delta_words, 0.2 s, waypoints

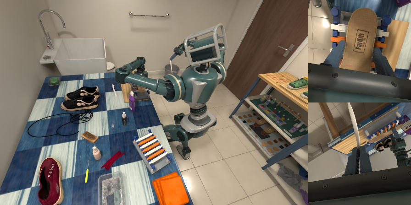R 229 628 1282, -63 70 -35, 18 -30 -94, 5. L -42 746 980, 5 97 -25, -98 0 -20, 60. Base. Camera 1594, 7 69 72, 100 -10 0

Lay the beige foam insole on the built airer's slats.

R up 1 tipaway 0 close 5 L down 1 tipaway 0 close 6
